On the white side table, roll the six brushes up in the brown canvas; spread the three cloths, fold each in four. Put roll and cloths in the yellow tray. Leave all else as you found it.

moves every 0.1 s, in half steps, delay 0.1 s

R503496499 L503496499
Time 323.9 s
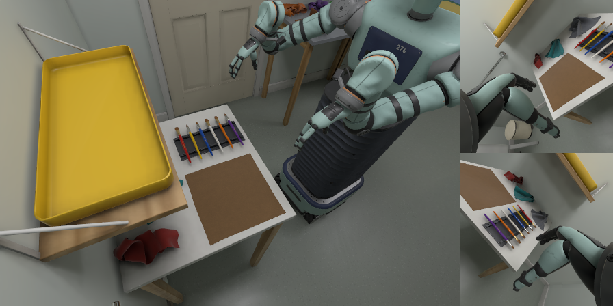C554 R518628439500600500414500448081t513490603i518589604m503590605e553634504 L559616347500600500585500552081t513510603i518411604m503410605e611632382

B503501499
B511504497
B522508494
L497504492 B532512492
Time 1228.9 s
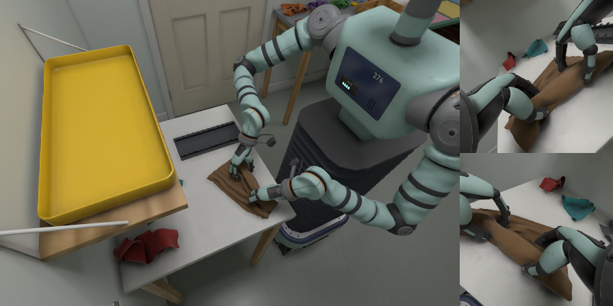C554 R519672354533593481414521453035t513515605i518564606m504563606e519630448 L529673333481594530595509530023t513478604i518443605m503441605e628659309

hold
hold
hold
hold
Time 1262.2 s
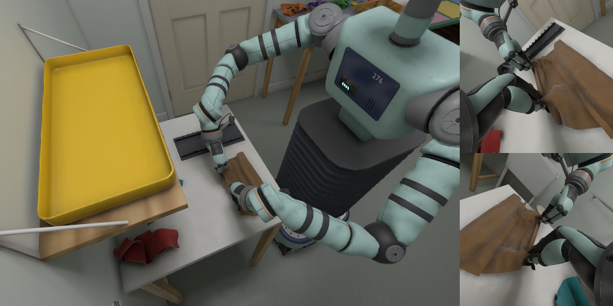C554 R498663353500600500527500404000t513533605i516544606m505540606e511616443 L513663324500600500564500423000t513466605i518454606m504461606e594635286

R519482512500502500500 L519482512
R523482512500502500500 L521482511
R525482512500502500500 L523484512
R525484512500502500500 L523484512
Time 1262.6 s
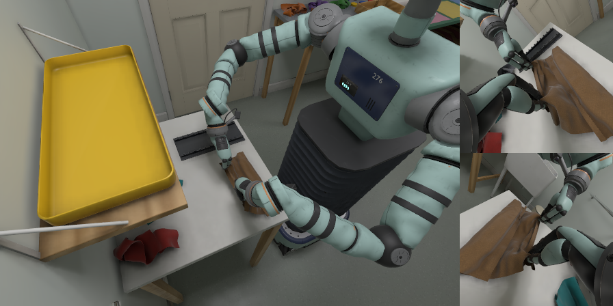C554 R502659355500600500525500403000t513533605i516544606m505540606e510614447 L517660326500600500563500422000t513466605i518454606m504461606e596635284

R524486514500502500500 L521486511
R520488510 L518488509
R514492507 L513490506
R509494504501502498500 L507494504
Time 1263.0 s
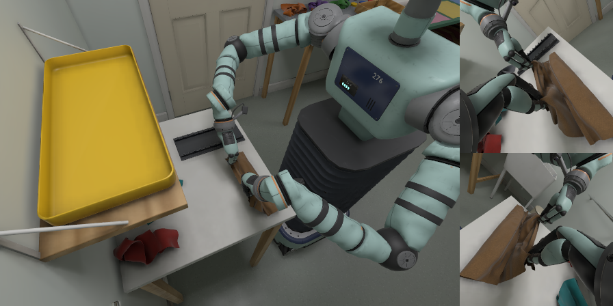C554 R507657357500600500524500403000t513533605i516544606m505540606e510613451 L521657328500600500563500422000t513466605i518454606m504461606e598634282

hold
R502498501500500500500
hold
hold
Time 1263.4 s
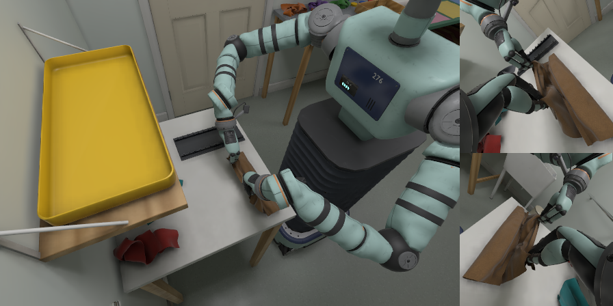C554 R507656358500600500523500403000t513533605i516544606m505540606e510612452 L522657329500600500563500422000t513466605i518454606m504461606e598634282

R507496504 L508498502
R514496507 L515498505e509508504
R521496511500502500500 L521496508
R525498512 L523496512
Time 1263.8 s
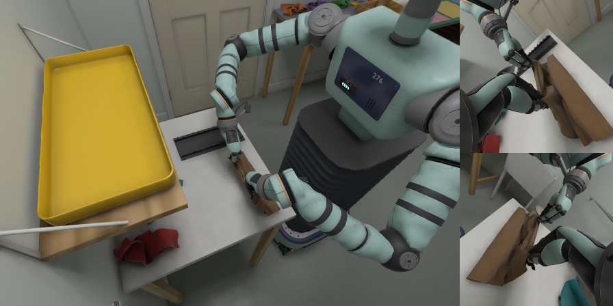C554 R509656359500600500523500403000t513533605i516544606m505540606e511612453 L524657329500600500563500422000t513466605i518454606m504461606e600635282

R525498512500504500500 L527498513
R527496513 L528498512
R527496513500502500500 L526498511
R525498512 L525498512
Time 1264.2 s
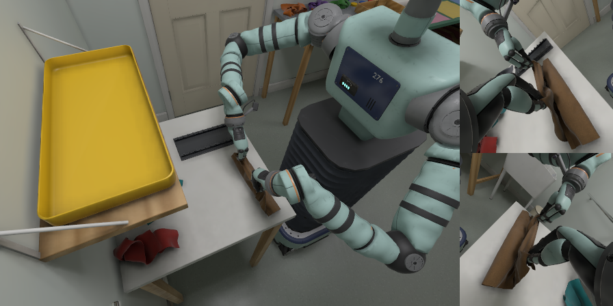C554 R515656361500600500520500402000t513533605i516544606m505540606e511612456 L529657332500600500563500422000t513466605i518454606m504461606e603636281

R521500511 L521498511
R520502510500502500500 L521502508
R521504508 L521506508
R521508508 L521506508
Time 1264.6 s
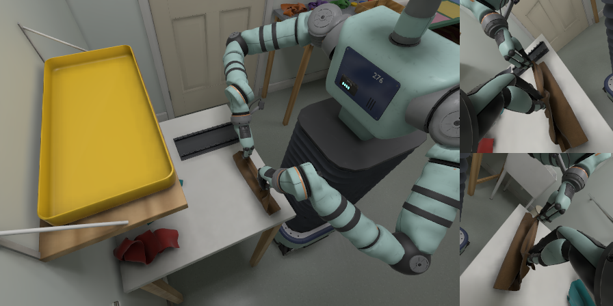C554 R519657364500600500519500402000t513533605i516544606m505540606e512613459 L534658334500600500563500422000t513466605i518454606m504461606e606637281

R520510510 L519508507
R518510509500502500500 L518510509
R516510508 L516510508e513514509
R516510508 L514510507
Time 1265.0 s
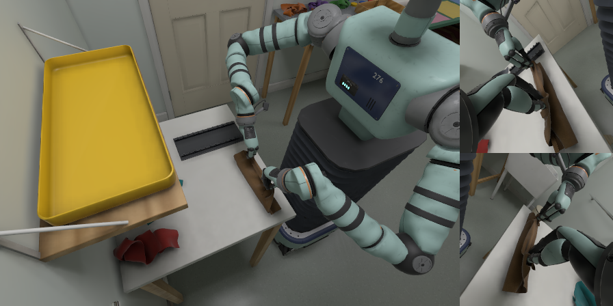C554 R523660365500600500518500402000t513534605i516544606m505540606e514615460 L537660336500600500563500422000t513466605i518454606m504461606e609639281

R514512507 L515510505
R514512507500502500500 L513512504
R513514506 L513514504
R513514506 L513512506
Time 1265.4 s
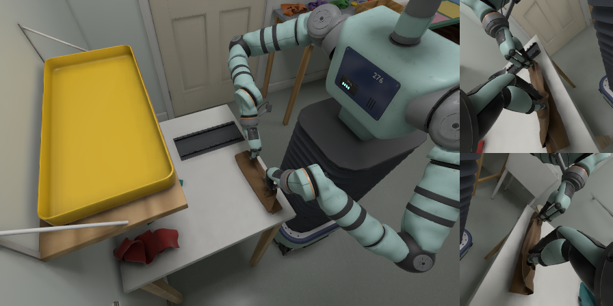C554 R526663367500600500517500401000t513534605i516544606m505540606e515617462 L540663337500600500563500422000t513466605i518454606m504461606e613641283

R513514506 L511512505
R511512505500502500500 L510512503
R510510503 L508510502
R508506502 L507506504
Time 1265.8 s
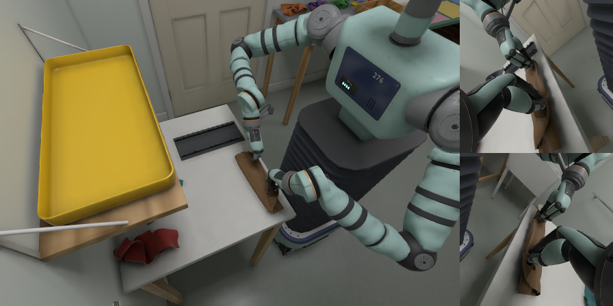C554 R528666368500600500516500401000t513534605i516544606m505540606e517620463 L542667337500600500563500422000t513466605i518454606m504461606e616643284

R504502502
hold
hold
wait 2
R504498502498500504500 L504498502496498503500
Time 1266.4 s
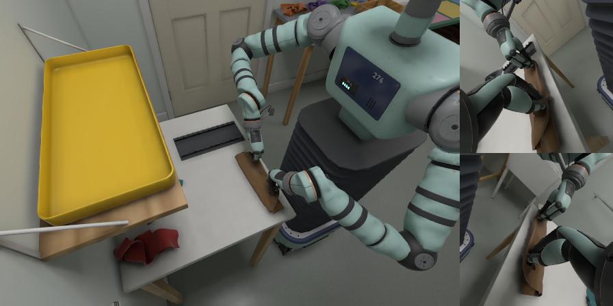C554 R528667368500600500516500401000t513534605i516544606m505540606e517620463 L543667338500600500563500422000t513466605i518454606m504461606e616643284

R505498503498500508500 L505500503495498506500
R509500504498500513500 L509500504493500510500
R512500504497500514500 L511500505492502512500
R510500503498500517500 L512502504489500513500
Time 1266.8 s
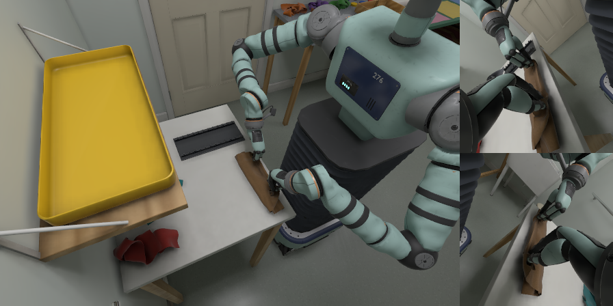C554 R529668368495600499516500401000t513534605i516544606m505540606e518622464 L543668338496600496563500423000t513466605i518454606m504461606e618644285

R510502503498500517500 L512502504488500514500
R511502505497500519500 L511502505488500514500e522518518
R513502506496500521500 L511502505488500514500
R511504505497500519500 L511502505488500514500
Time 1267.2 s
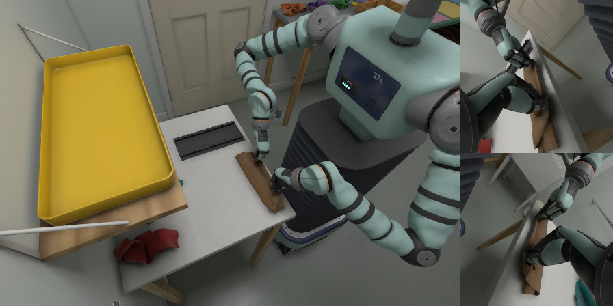C554 R531668369481598497516500401000t513533605i516544606m505540606e521625465 L545669339486598488563500423000t513466605i518454606m504461606e623647287

R509504504498500517500 L511504505488500514500
R512502504496500516500 L511504505487500513500
R510502503496500518500 L511502505487500513500
R509504504497500519500 L511502505488500514500
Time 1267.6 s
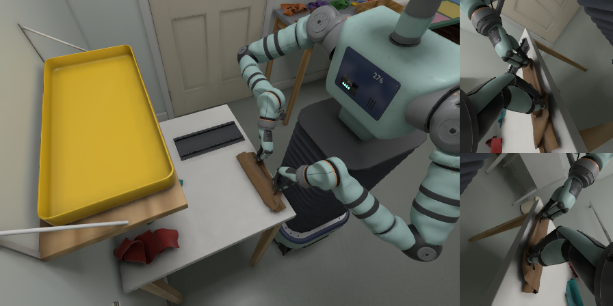C554 R532669370468595495516500401000t513533605i516544606m505540606e524629466 L547670339475595479563500423000t513466605i518454606m504461606e628650291

R509504504496500521500 L510502503487500516500
R512504504496500521500 L510504503487500516500
R510504503497500519500 L509504504488500514500
R507504504498500517500 L509504504489500513500
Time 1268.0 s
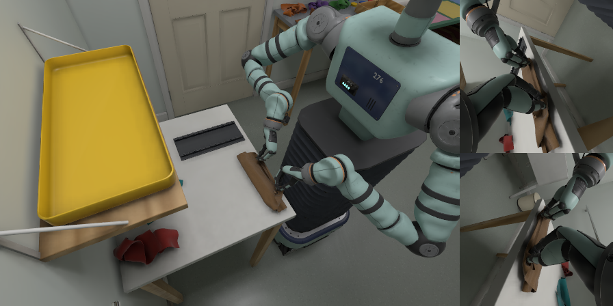C554 R534671370455589492516500401000t513533605i516544606m505540606e529634467 L548671340464589471563500423000t513466605i518454606m504461606e634652294

R507504504499500515500 L507504504489500513500
R505502503498500513500 L505502503493500510500
R505500503498500508500 L505500503495500506500
hold
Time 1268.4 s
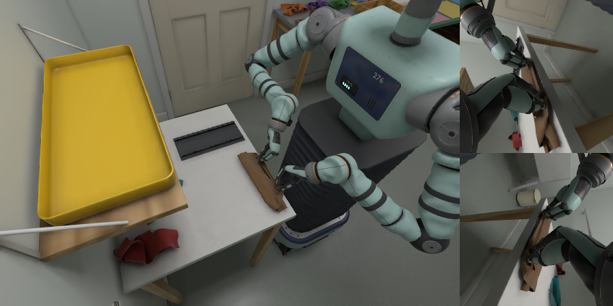C554 R535672371445583491516500401000t513534605i516544606m505540606e532638467 L549672340457583465563500423000t513466605i518454606m504461606e638653296

R502498501499500502500
hold
hold
R504498502500500504500 L504498500497500505500
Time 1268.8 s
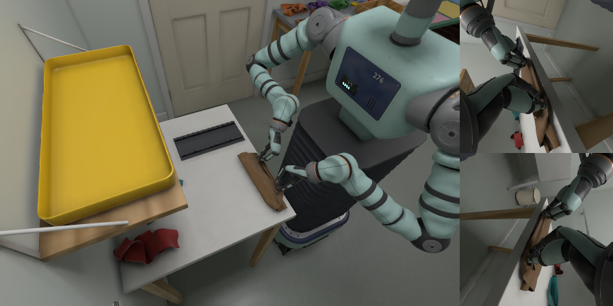C554 R535672371443582491516500401000t513534605i516544606m505540606e533639467 L549672341456582464563500423000t513466605i518454606m504461606e639653296

R505500503499502511500 L504500500494500508500
R507500504498502513500 L506500501491500509500
R504500504498500513500 L506500501491500509500
R504500504499500511500 L506500501493500510500
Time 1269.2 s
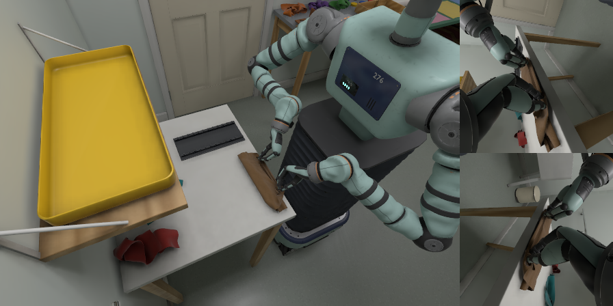C554 R535672371439578491516500401000t513534605i516544606m505540606e535640468 L550672341452578461563500423000t514466605i518454606m504461606e641653297

R504500504498500508500 L506500501495500506500t501483493
R504498504t501514495i501491497m499497498 L505500498t500488495i500508497m500502498
R502498505t500507497i501495498m499500499 L504498497499500502500t500495498i500504499m499498499
R500498504t500496499i501504499m499510500 L504498497t499505499i500496499m499488500
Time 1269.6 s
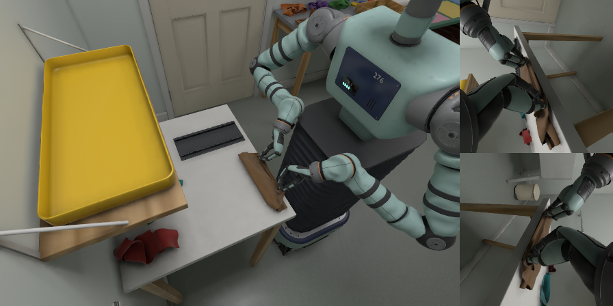C554 R536672372434575489516500401000t513534605i517545606m504539605e537642468 L551673341448574458563500423000t514466605i518454606m504461606e644653298

R500498504t500500499i500499499m500505500 L504498496t499501500i499501500m499494500
R502498505t499494499i500504499m500510500 L504496496t498508500i499496499m500489500
R502496505t500497500i500502500m500504500 L504496497t499504500i500498500m500496500
R502496505t500492500i500508500m500508500 L505496498t500508500i500493500m500492500
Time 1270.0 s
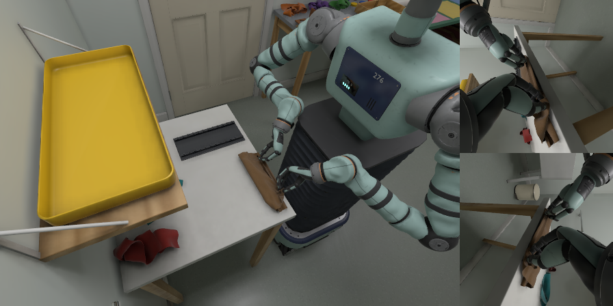C554 R536673373434575489516500401001t513533604i518546605m504546605e538641470 L551672340448574458563500422004t513468605i517452606m503453605e645653297

R499498506t500497500i500503500m500502500 L506496496t500502500i500498500m500499500
R501498507t500492500i500508500m500507500 Lt500506500i500494500m500494500
R502496505i500506500m500506500 L504496497t500505500i500495500
R504494506 L508496497501498498500
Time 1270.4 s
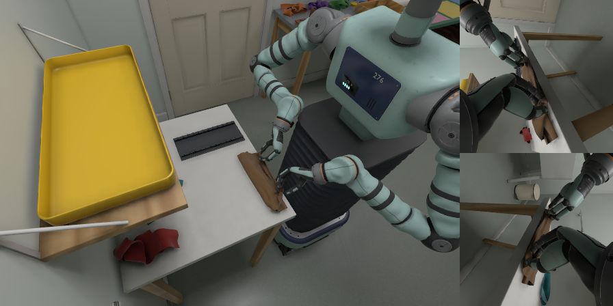C554 R536672374434575490516500401013t513526604i518552605m503553605e538640471 L552672339448574458563500423015t513474605i517447605m503447605e645652296

R505494507500502496500t500497500 L510494498504498497500
R509492509502504492500 L512492499505498494500
R510490512501504489500 L513490500507496490500
R510490512500506487500 L513490502509494491500
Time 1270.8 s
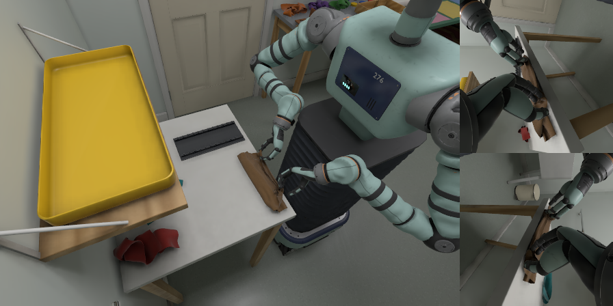C554 R537672376436577491514500401024t513521604i518557605m503558605e538640472 L554672338451577459564500423024t512479604i518442606m503443605e646652296

R512488513503506486500 L515490501510494489500
R513488511503506486500 L515488501510494489500
R511490510502506487500 L513488502509494491500
R508492506501504489500 L511492501506494492500
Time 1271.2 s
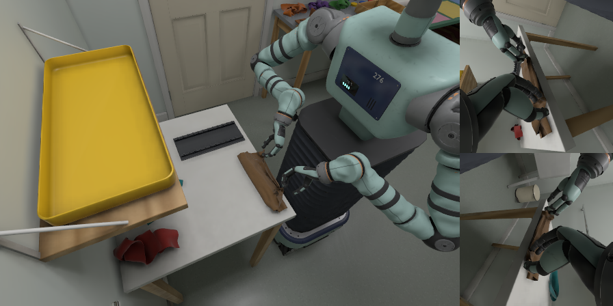C554 R539670378445583494510500401024t513521604i518557605m503558605e538640473 L557670339459583463568500426024t512479604i518442606m503443605e647652297

R506492505502504492500 L508494502505496494500
L506494501
L503496499501500498500
hold
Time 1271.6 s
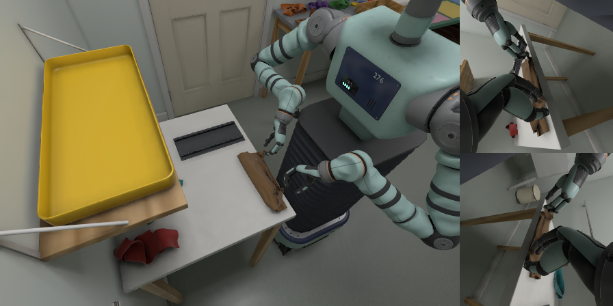C554 R540669379450586497507500400024t513521604i518557605m503558605e539640473 L559669339464586465570500428024t512479604i518442606m503443605e647653298

L502498501
R502498501498500499500
hold
hold
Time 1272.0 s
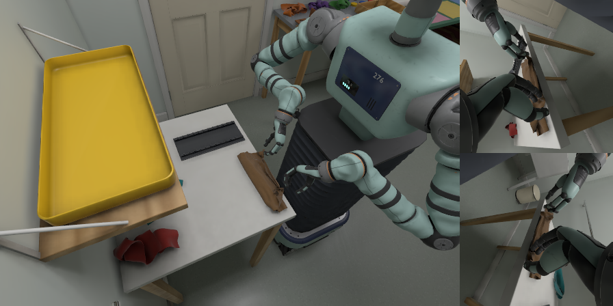C554 R540669379450587496507500400024t513521604i518557605m503558605e539640473 L559669339464587465570500428024t512479604i518442606m503443605e646653298

R499492502501504498500t500498500i500502500m500502500 L500492500501496498500t500501500i500499500m500499500
R499486502500508496500t500492500i500508500m500507500 L499486502504494497500t500502500i500498500m500498500e497514528
R498482499498512490500m500507500e514516494 L496480504506492496500e514540610
R496478498496514489500e593568488 L497480496508490493500e525550700
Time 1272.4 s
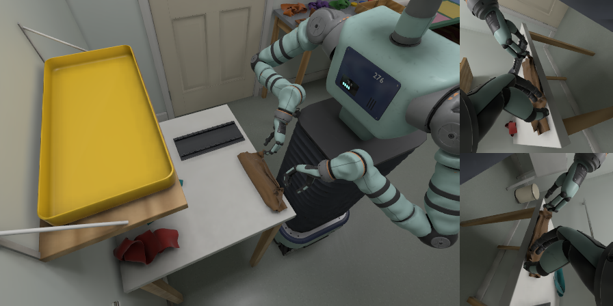C554 R540668380452588498504500400028t512519604i518560605m503560605e539640473 L558668339466588466571500430025t512479604i518442606m503442605e646654301

R495478502496516489500e671604467 L500482491509486491500e506530731
R493480505497520487500m500501500e688592437 L501484494509484491500e475502702
R490486506497522487500e638554435 L500486496509486491500
R490488502496520489500t500498500i500502500m500503500e577526449 L496490494509486491500t500502500i500498500m500498500e468500529
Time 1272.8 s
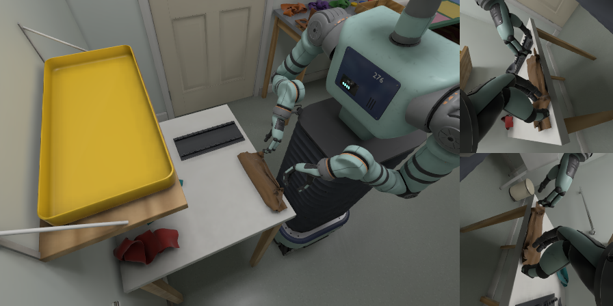C554 R539664380461592501492497400039t512513604i518565605m503565605e568657465 L558664338474592470577501437027t512480604i518440606m503441605e647660344

R487490498496520491500t500492500i500508500m500508500e538514463 L492492494509486491500t500503500i500497500m500497500e473506491
R486492497494522490500t500487500i500513500m500513500 L489494495511484492500t500503500e473506482
R485492499492522489500t500487500i500513500m500512500 L487494496512482495500e474506480
R482492500490524488500m500508500e495502488 L483494494512482495500e471506481
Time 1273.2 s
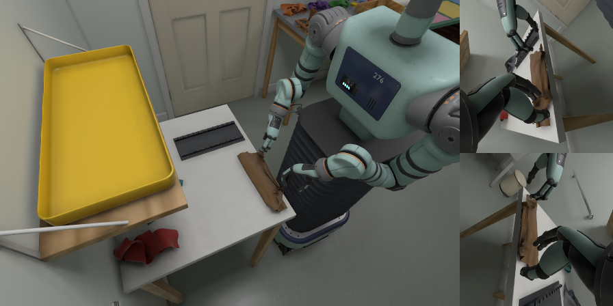C554 R536662380470595502476495403053t512507604i518572605m503572605e579661456 L557663337484596475584500446032t512483604i518438606m503438605e640661346

R477494497488526487500e479498496 L482494491514482494500e467504481
R474494494488524487500e487500491 L479496492514482494500e468502479
R474494494487524487500e487500491 L478496491514482494500e469502478
R476494495487526487500e481498497 L478496491514482494500e470502476
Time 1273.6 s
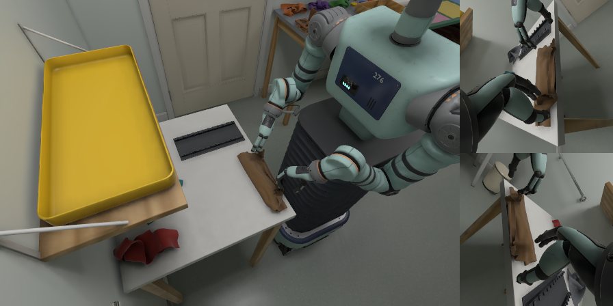C554 R531662379480598499458490410069t512498604i518581605m503580605e577661454 L552663336492598484591501458033t512483604i518438606m503438605e634662341

R475494496487524489500e485500495 L478494491513482496500e473502473
R475494496489522490500e484498496 L479496492513482497500e476502472
R478494496489520490500e477496502 L481496493511484496500e479500479
R480496495490518493500e485498499 L484496492510488498500e479498483
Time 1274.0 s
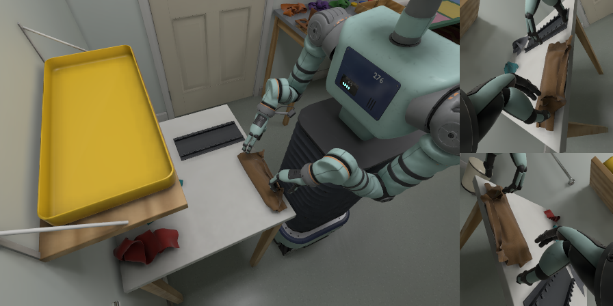C554 R526661378489599492441487420070t512498604i518581605m503580605e573661453 L547663334497600494596501471033t512483604i518438606m503438605e627662336

R486498497494514495500 L487496496508490497500e486500484
R490496497495510497500 L490496497505492498500e490498484
Le496498489
L501498498
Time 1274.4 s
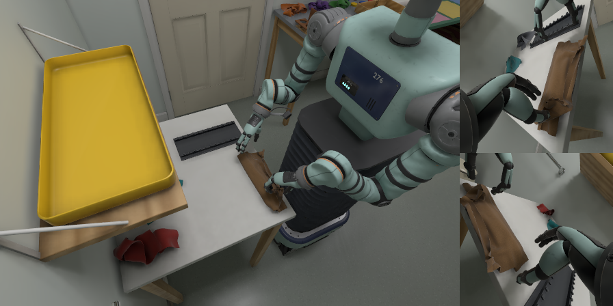C554 R522661377493599488432486428070t512498604i518581605m503580605e571661452 L544663333500600500598500479033t512483604i518438606m503438605e624662332

R502498501500500500500
hold
L502498501i500501500
L502502501e504502491
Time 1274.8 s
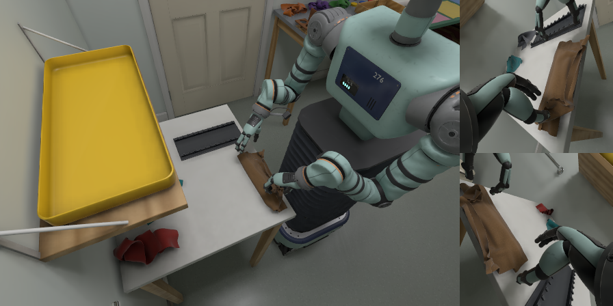C554 R522661377493599487431486429070t512498604i518581605m503580605e572661452 L544663333500600500598500479033t512483604i518438606m503438605e624662332

L502508501e508502479
L502510501t500499500e511500474
L500510500e511500474
L502510501e510498476
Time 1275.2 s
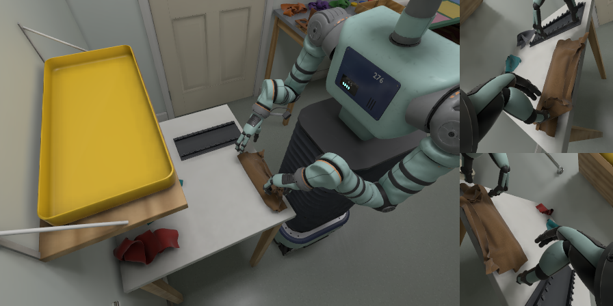C554 R522661377493599487431486429070t512498604i518581605m503580605e572661452 L544665333500600500598500479033t512483604i518438606m503438605e625662328

L502512501e510498476
L502512501e510498476
L501510503e507498477
L499510502e507498477
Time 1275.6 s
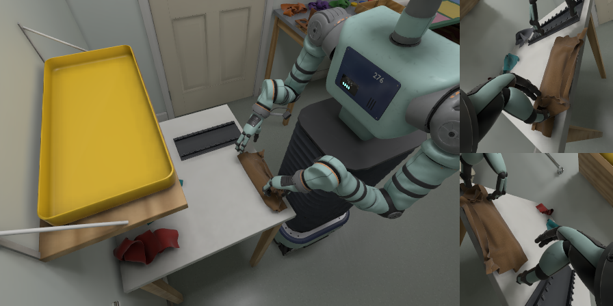C554 R522661377493599487431486429070t512498604i518581605m503580605e572661452 L543668333500600500598500479032t512483604i518438606m503438605e627662323

L500510500e507496477
Le504498487
hold
hold
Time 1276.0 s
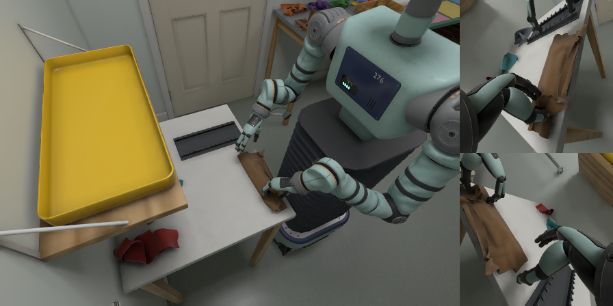C554 R522661377493599487431486429070t512498604i518581605m503580605e572661452 L543670333500600500598500479032t512483604i518438606m503438605e629661319

Lt500498500i500502500m500501500
L502498501t501494499i500505499m500502499e501498485
Lt501490498i500508498m500504499e501496480
Lt501489498i500508498m500504499
Lt500493499i500505499
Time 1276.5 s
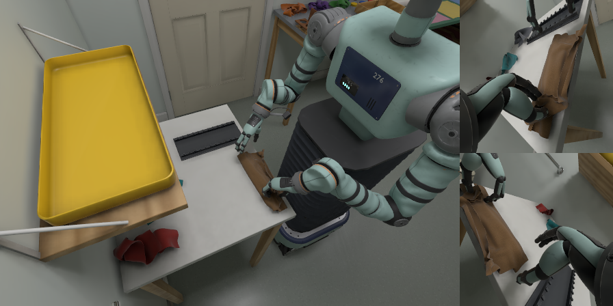C554 R522661377493599487431486429070t512498604i518581605m503580605e572661452 L543670333500600500598500479021t513476603i518444604m503441605e629661316

Lt500498500i500501500
Lt500498500i500501500m500502500
L503496499t500499500
L504498500t500497499i500503500m500503500
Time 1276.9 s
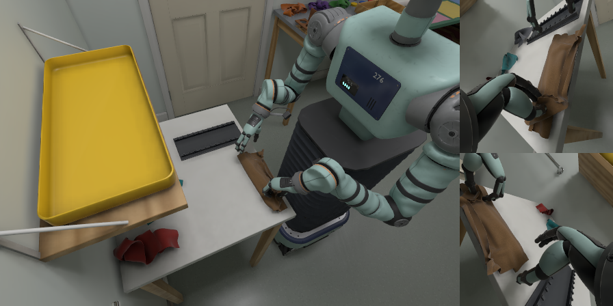C554 R522661377493599487431486429070t512498604i518581605m503580605e572661452 L543670333500600500598500479014t513471603i518447604m503443604e629661316

Lt500496499i500504500m500503500
hold
Lt500497500m500502500
Lt500497500i500503500m500503500
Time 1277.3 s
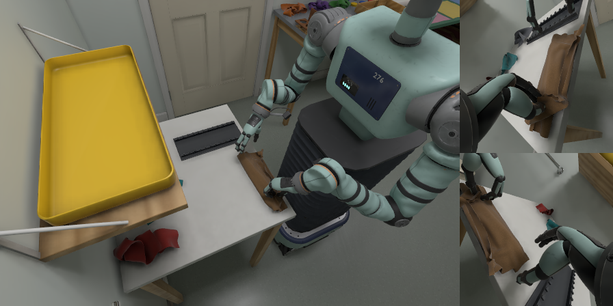C554 R522661377493599487431486429070t512498604i518581605m503580605e572661452 L544670333500600500598500479006t514467602i518451604m503447604e629661316

hold
Lt500497499i500503499m500503499
L504496500t500497499i500503499m500503499
Lt500497499
hold
L502498501
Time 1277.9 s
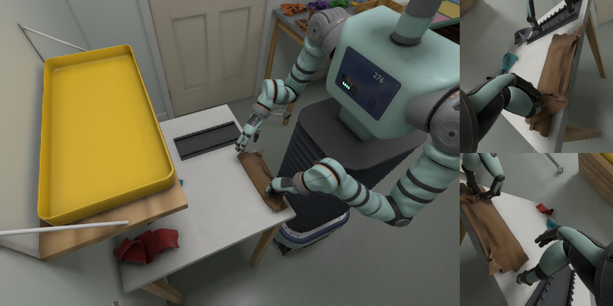C554 R522661377493599487431486429070t512498604i518581605m503580605e572661452 L544670333500600500598500479000t514465602i518453604m503451603e630661316

hold
hold
L503498499i500503499
Lt500497499
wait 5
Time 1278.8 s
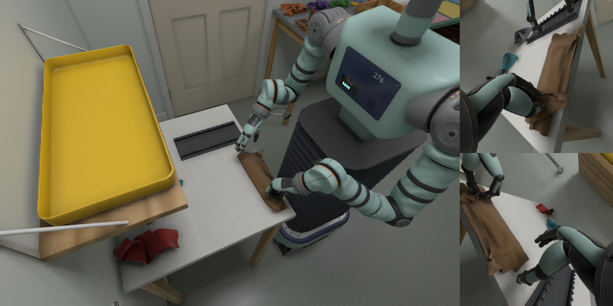C554 R522661377493599487431486429070t512498604i518581605m503580605e572661452 L544670333500600500598500479000t514465602i518454604m503451603e630661316

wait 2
L504494502501500503500
L506492501502500505500
L507490499502500505500
L508488497501500507500
L510488498502500510500
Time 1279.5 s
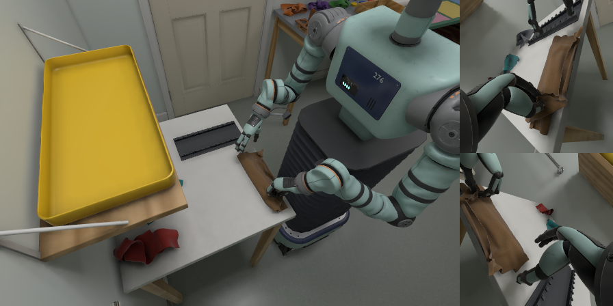C554 R522661377493599487431486429070t512498604i518581605m503580605e572661452 L545669333497600501598503479000t513465602i518454604m503451603e632661316

L512488499504500511500
L513490497504500511500
L513494497503500513500
L513496497503500513500
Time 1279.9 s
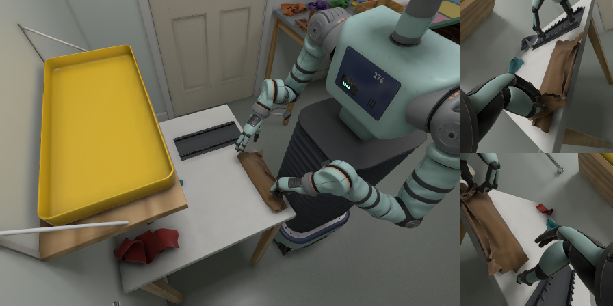C554 R522661377493599487431486429070t512498604i518581605m503580605e572661452 L547667332489599503597511480000t513465602i518454604m503451603e637660315

L513498497503500513500
L514500498502500514500
L516500499504500515500
L516500499503500517500
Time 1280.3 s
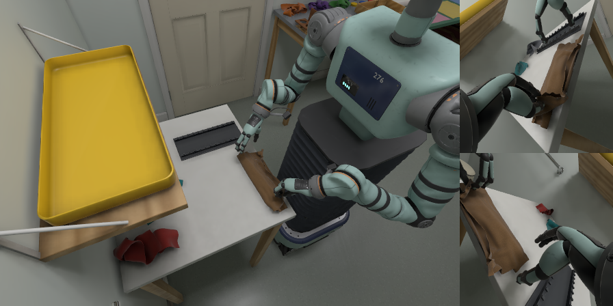C554 R522661377493599487431486429070t512498604i518581605m503580605e572661452 L549667331479598505596521480000t513465602i518454604m503451603e646659315

L516502499503500517500
L516502499503500517500
L514502498504500518500
L514504498504500518500
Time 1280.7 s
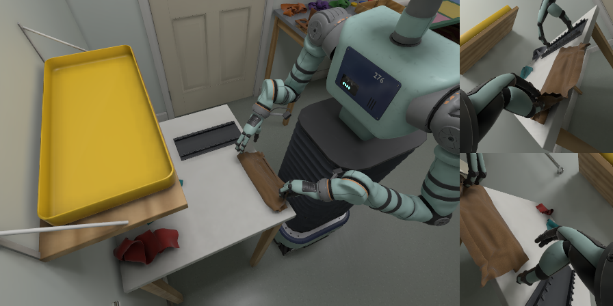C554 R522661377493599487431486429070t512498604i518581605m503580605e572661452 L552668331467594507592533481000t513465602i518454604m503451603e656657316

L516506499504500518500
L516506499504500520500
L514508498504500520500
L513510500504500520500
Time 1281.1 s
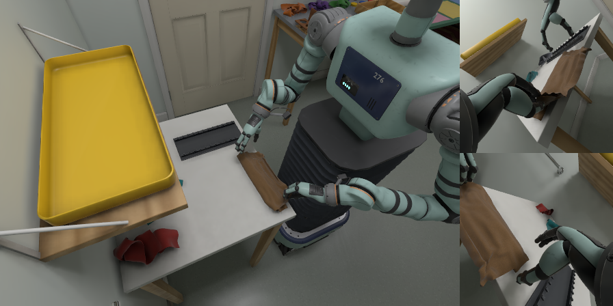C554 R522661377493599487431486429070t512498604i518581605m503580605e572661452 L555669331454588510587547482000t513465602i518453604m503451603e666653316

L513510500503500517500
L510506498503500513500
L507502499503500508500
hold
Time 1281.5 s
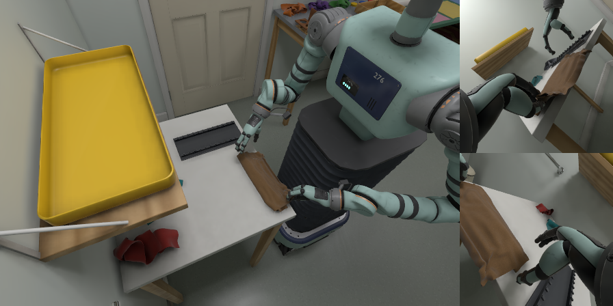C554 R522661377493599487431486429070t512498604i518581605m503580605e572661452 L557671330444582512580557483000t513465602i518453604m503451603e672649313

hold
hold
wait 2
L499498502
hold
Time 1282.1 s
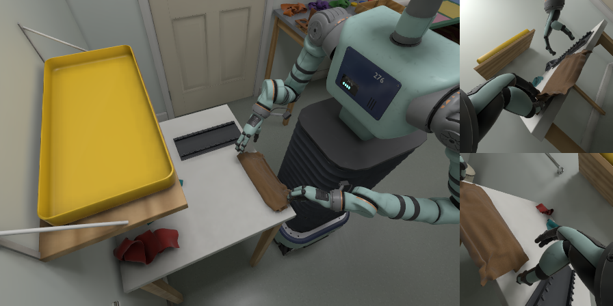C554 R522661377493599487431486429070t512498604i518581605m503580605e572661452 L557672330443581512579559483000t513465602i518453604m503451603e673648313

L501496503
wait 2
Rt500501500i500499500m500499500 L502498501501500503500
L504500500t500502501i499499500m500498501
L506500501501500503500t500509502i500493501m500494502
